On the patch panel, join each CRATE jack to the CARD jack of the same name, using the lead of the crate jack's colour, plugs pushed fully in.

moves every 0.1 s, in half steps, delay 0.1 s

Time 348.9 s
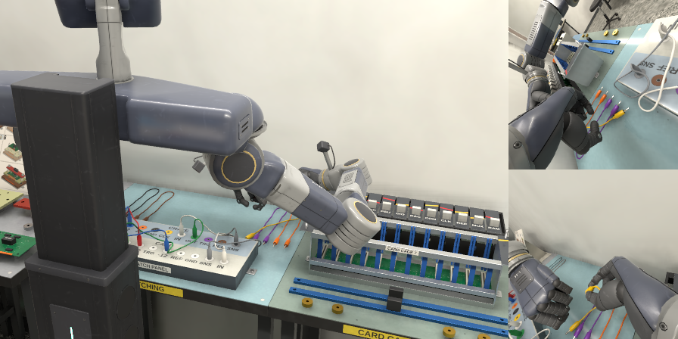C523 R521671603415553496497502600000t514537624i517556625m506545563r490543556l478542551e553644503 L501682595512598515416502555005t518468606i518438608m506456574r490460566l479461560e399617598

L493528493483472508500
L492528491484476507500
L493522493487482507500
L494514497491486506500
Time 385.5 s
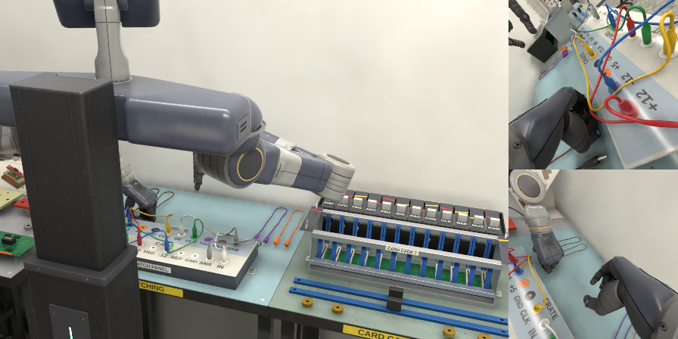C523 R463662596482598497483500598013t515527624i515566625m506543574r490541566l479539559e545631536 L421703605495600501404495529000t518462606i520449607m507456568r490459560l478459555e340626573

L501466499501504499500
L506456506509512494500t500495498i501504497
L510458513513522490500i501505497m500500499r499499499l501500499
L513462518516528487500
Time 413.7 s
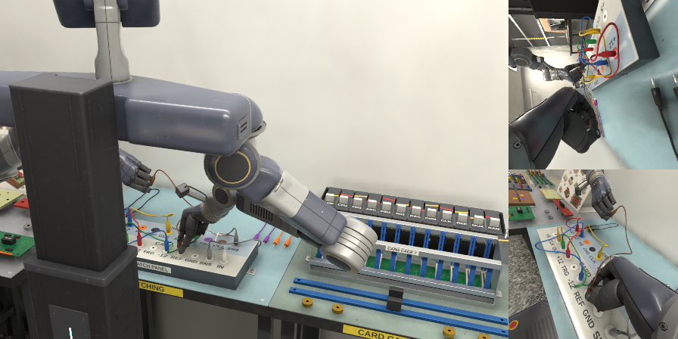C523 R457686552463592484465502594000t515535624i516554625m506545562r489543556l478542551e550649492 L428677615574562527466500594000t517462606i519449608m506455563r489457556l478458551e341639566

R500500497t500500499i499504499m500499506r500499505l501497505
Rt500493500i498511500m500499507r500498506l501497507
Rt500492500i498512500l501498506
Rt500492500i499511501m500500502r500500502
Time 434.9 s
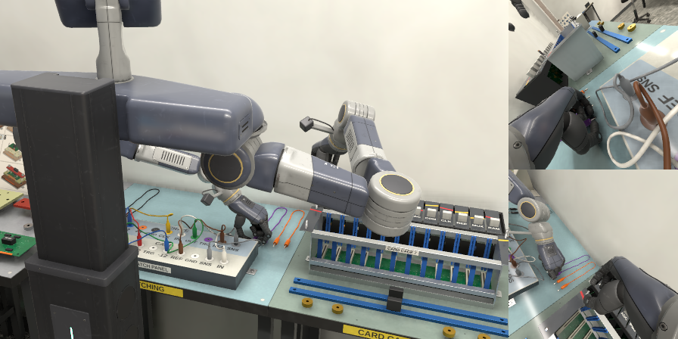C523 R541649570483599497483500598013t515527625i515566626m506543574r490540566l479539559e562615471 L503702582510599497405510530005t518468606i518438608m506457574r490460566l479461560e401630594

hold
hold
Lt500495500i500505500
hold
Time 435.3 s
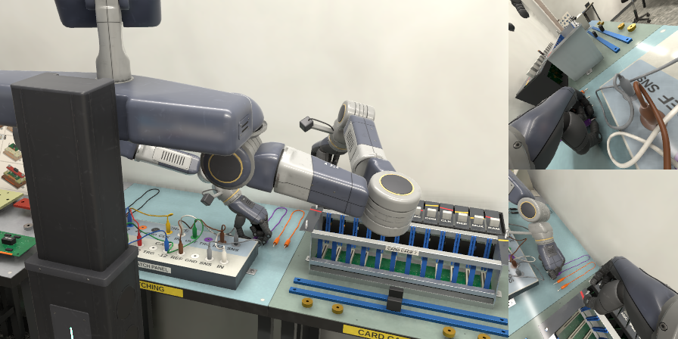C523 R541649570483599497483500598013t515527625i515566626m506543574r490540566l479539559e562615471 L503702582510599497405510530005t518468606i518438608m506457574r490460566l479461560e401630594

Li500505500
Li501505500
Li501505500
Lt500503500i501505499
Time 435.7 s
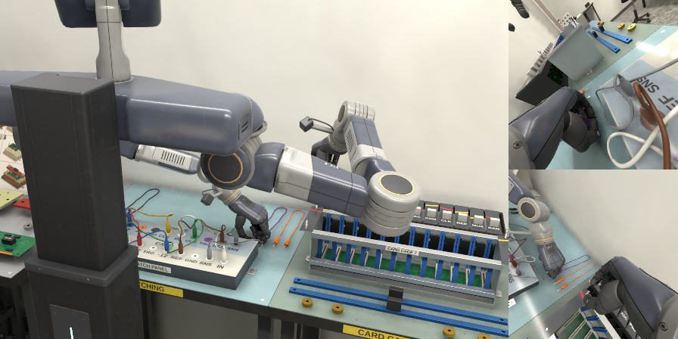C523 R541649570483599497483500598013t515527625i515566626m506543574r490540566l479539559e562615471 L503702582510599497405510530000t518463606i519444608m506457574r490460566l479461560e401630594

Lt500501500i500502499
Lt500497498i500503497m500500498r500500498l500500498
L497500497t501494497i501504497m500500497r500500497l501500497
L497502497i501504498m500500497
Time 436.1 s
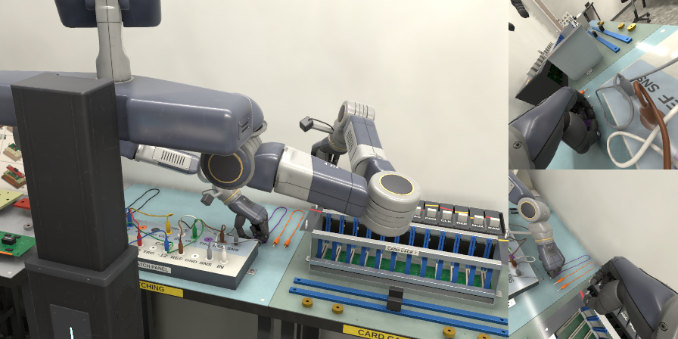C523 R541649570483599497483500598013t515527625i515566626m506543574r490540566l479539559e562615471 L503702582509600497405510530000t518463606i519448607m506457573r490460565l478461559e401630594

Lm500500497r500500497l501499497
L497502500t500498500i500502500m500500497r500500497
Li500502499m500500497l500500498
Lm500500497r500499498l500500498
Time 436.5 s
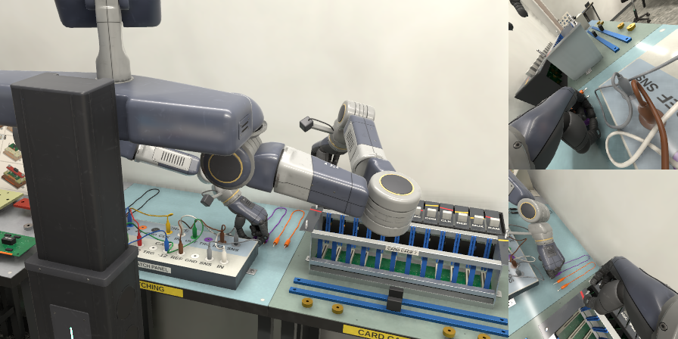C523 R541649570483599497483500598013t515527625i515566626m506543574r490540566l479539559e562615471 L503703582510599497405510530000t518462605i520448607m506456569r490460561l479460555e401630593

Lt500497499i500503499r500499498
hold
hold
hold
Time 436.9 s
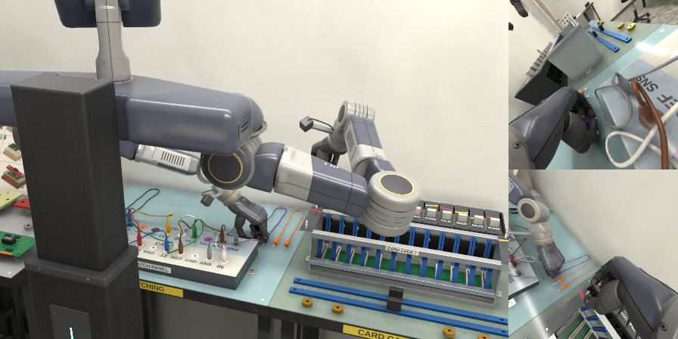C523 R541649570483599497483500598013t515527625i515566626m506543574r490540566l479539559e562615471 L503703582510599497405510530000t518462605i519449607m506456567r490459559l479460554e401630593

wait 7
Lr500500501
Lm500500501l500500501
hold
hold
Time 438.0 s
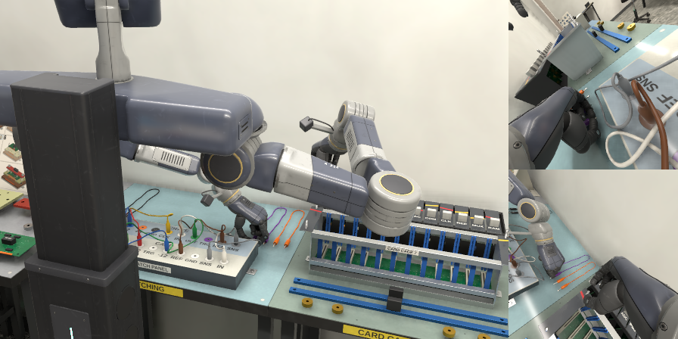C523 R541649570483599497483500598013t515527625i515566626m506543574r490540566l479539559e563615471 L503703582510599497405510530000t518462605i519449607m506456567r490459560l478460554e401630593

L497482500501502499500
L499464501504504499500
L500456503510512499500i501504497
L501456501517522500500t500496499i501505497m500499499r500499499l500500499
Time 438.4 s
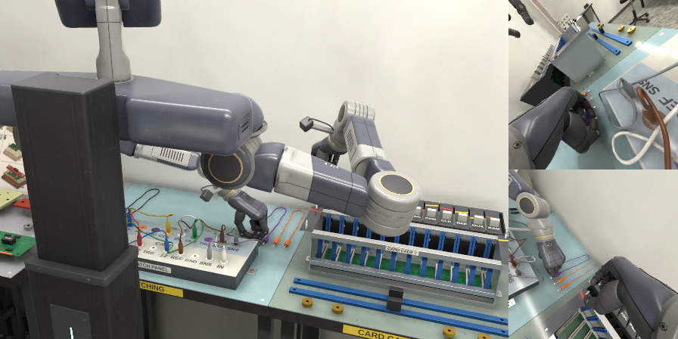C523 R541649571483599497483501598013t515527625i515566626m506543574r490540566l479539559e563615471 L503699582510599498406510531000t518462606i519448608m506456568r490459560l478460555e400628594

L501460504521526499500i501506497m500499498r500499498l500499498
L501466504523528497500t500495498i501506496e510472507
L500470506523528494500t501494497i502507495m500500497r499499498
L500472506523528492500r499499498l500499499
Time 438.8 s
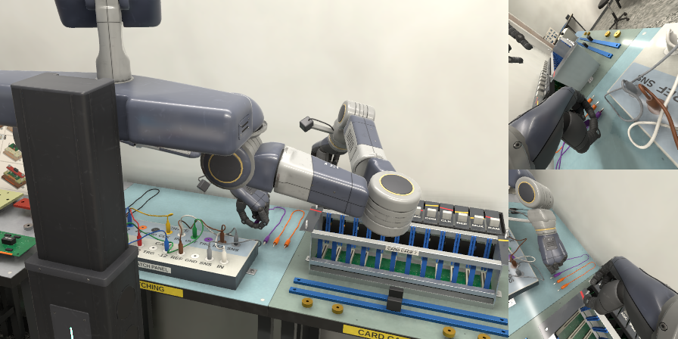C523 R541649570483599497483500598013t515527625i515566626m506543574r490540566l479539559e562615471 L504690584513598513415504552000t518462606i519449608m506456566r490458558l478459553e401622596

L499474504523526489500m500500498l500499498
R496500499 L500476506523524486500t500493497
R491504506499500507500 L500478506520524483500m500499499r500500499
R489510514494502514500 L499482504518524482500
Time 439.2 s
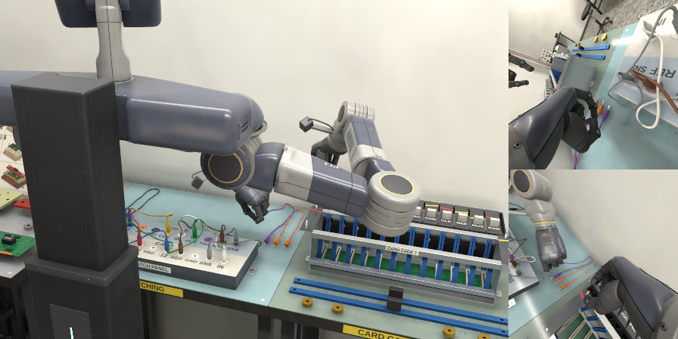C523 R541649571483598496483500598013t515527625i515566626m506543574r490540566l479539559e562615471 L505685586525593525427501568000t518462606i523450607m506456564r490457557l478458551e400620597

R483518525490504521500 L499484504517524480500e477516497
R476524532490504527500 L499484504517524480500
R474526537489504531500 L499486504516524479500
R474526537489504534500 L499488504516524476500t502493496i497507495
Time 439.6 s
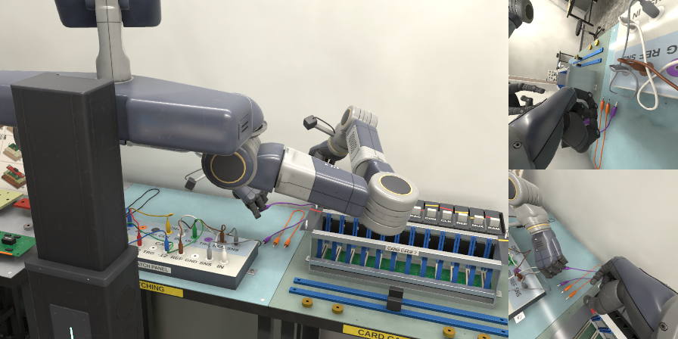C523 R537653576465593490485504599013t515527625i515566626m506543574r490540566l479539559e563619478 L506681588544584531441501580000t517462606i523450607m506455563r490457556l478458551e395624596

R473528538489506534500e498526549 L499488504516522476500
R472530537487506532500 L499490504516522476500
R472532537487504532500 L499492504513522476500
R469534537487504532500 L497492506511522477500
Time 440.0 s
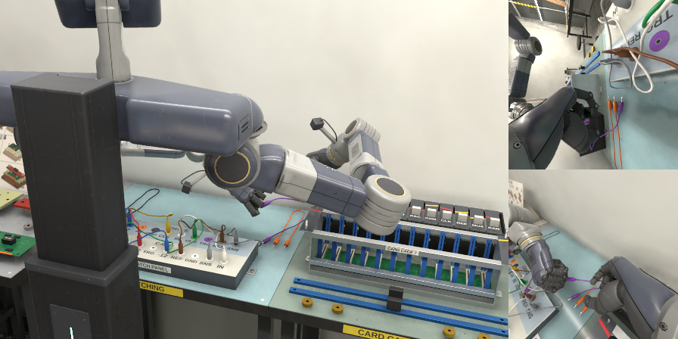C523 R530660585442580483486511598013t515527625i515566626m506543574r490540566l479539559e563625489 L507678589563571530456501590000t517462606i524450607m506455563r490457556l478458551e389633593

R463538534489504528500 L499494504510516482500
R457542525491504523500 L499496501507510487500t503493496i497507495
R455544514496504516500e484532518
R452540503 L499496499501502499500
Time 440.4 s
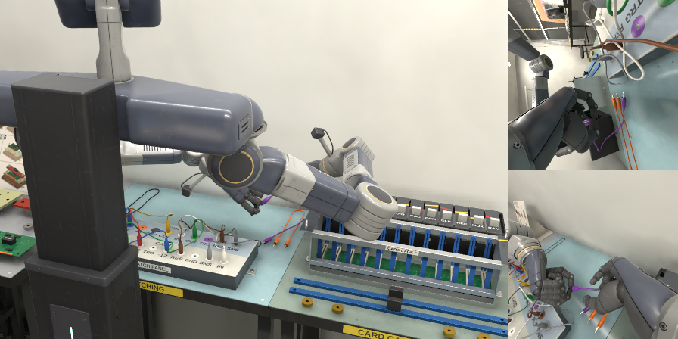C523 R522668592427565479486516598013t515527625i515566626m506543574r490540566l479539559e560633498 L507677590574561527465501594000t517462606i522449607m506455563r490457556l478458551e387641589

R455520497
R459498496 Lt503492496i500507496
R463488497500500500500
R470486498
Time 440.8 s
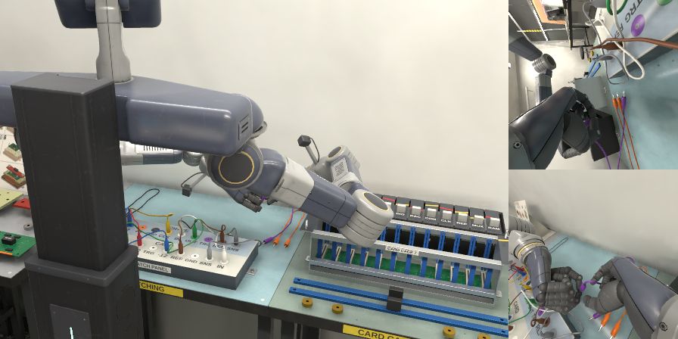C523 R513671591426564480487515598013t515527625i515566626m506543574r490540566l479539559e558637498 L507677590574561527466500594000t519462606i520449608m506455563r490457556l478458551e387641589

R482490499
hold
Rm500501501
hold
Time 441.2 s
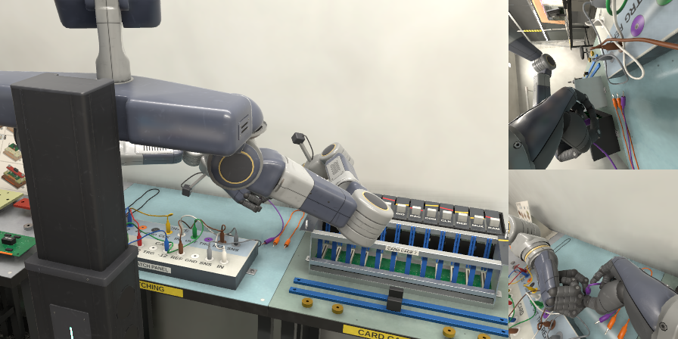C523 R510670591425564480487516598013t515527625i515566626m506543574r490540566l479539559e558637498 L507677590574561527466500594000t520462607i520449608m506455563r490457556l478458551e387641589

hold
hold
hold
hold
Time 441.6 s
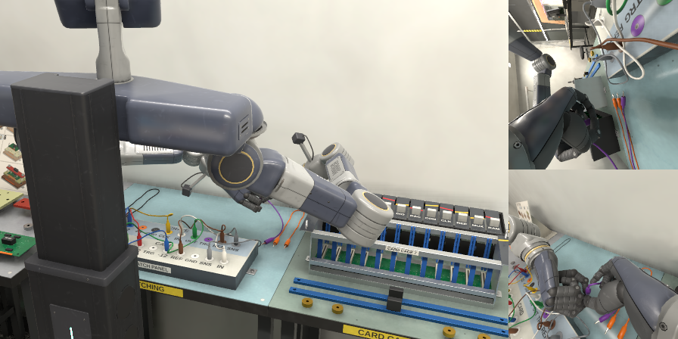C523 R510670591425563480487515598013t515527625i515566626m506544575r490540566l479539559e558637498 L507677590574561527466500594000t520462607i520449608m506455563r490457556l478458551e387641589

R497496497504502496500m500500499
R496494496507502493500
R494494491511502489500e504492484
R494494491514504486500m500499500
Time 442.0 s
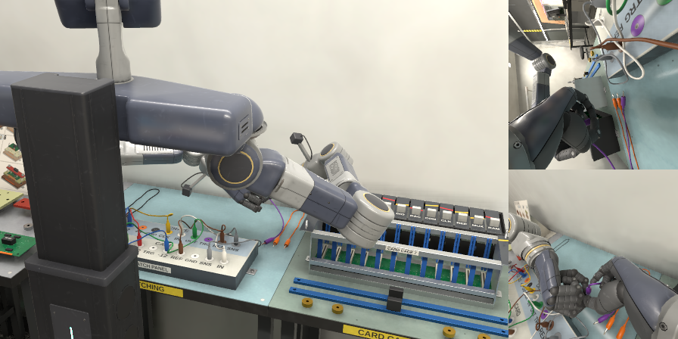C523 R510670591427566482488513598013t515527625i515566626m506544574r490540566l479539559e558637497 L507677590574561527466500594000t520462607i520449608m506455563r490457556l478458551e387641589

R496496493511504489500
R494496494507502493500
R494498497504502496500
Rt501500500
